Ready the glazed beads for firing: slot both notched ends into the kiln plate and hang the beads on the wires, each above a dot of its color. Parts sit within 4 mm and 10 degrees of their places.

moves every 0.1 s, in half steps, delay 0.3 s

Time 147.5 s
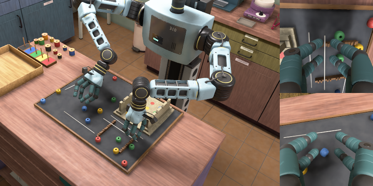C542 R449718478451564441426504567031t519476631i519524631m481524631r481476631e442645568 L508724436494598483440483422012t519514631i519486631m481486631r481514631e588667454

Re501504496
hold
hold
hold
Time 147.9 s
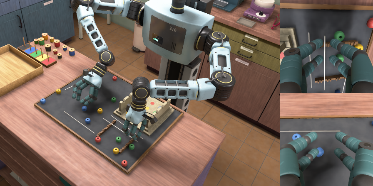C542 R448721479452562438421500561031t519476631i519524631m481524631r481476631e442647569 L508724436494598483440483422012t519514631i519486631m481486631r481514631e588667454

hold
R502500501
R504500499
hold
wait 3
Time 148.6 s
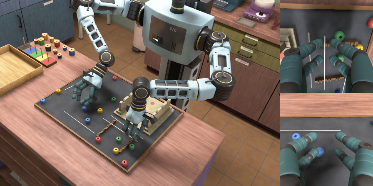C542 R448721478452562438421500561031t519476631i519524631m481524631r481476631e442647569 L508724436494598483440483422012t519514631i519486631m481486631r481514631e588667454

R504496493500498500500
R509492483500494500500
R516486464500490500500
R522484448498488501500
R530480431498486501500
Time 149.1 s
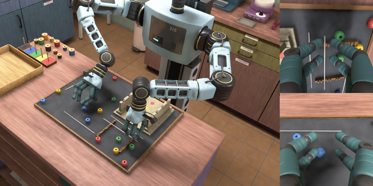C542 R449721477452562438421500561031t519476631i519524631m481524631r481476631e442647568 L508724436494598483440483422012t519514631i519486631m481486631r481514631e588667454

R534482423498482501500e527498450
R533488428500482500500e528498452
R529498437500484500500e525504457
R521508456499488498500e518512468
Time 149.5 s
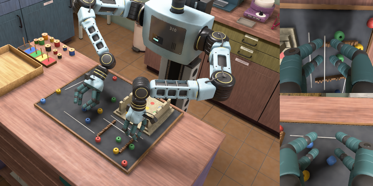C542 R453718466457562434416500554031t519476631i519524631m481524631r481476631e445646562 L508724436494598483440483422012t519514631i519486631m481486631r481514631e588667454

R513516473499492498500
R507516488
R503516497498496501500
hold
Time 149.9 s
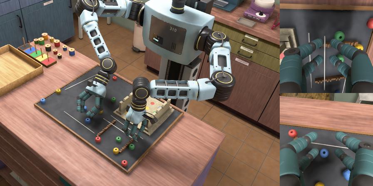C542 R457719457463562431412500548031t519476631i519524631m481524631r481476631e449647556 L508724436494598483440483422012t519514631i519486631m481486631r481514631e588667454

hold
R501500502500500500500
hold
hold
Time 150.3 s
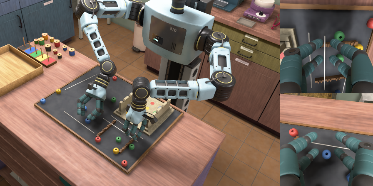C542 R457721456464562430411500546031t519476631i519524631m481524631r481476631e449649555 L508724436494598483440483422012t519514631i519486631m481486631r481514631e588667454

hold
L501504502497500503500
L501510504495500504500
R501506502 L501518504492502507500
R501514502 L501524504492502507500
R501526502 L501526502493502506500
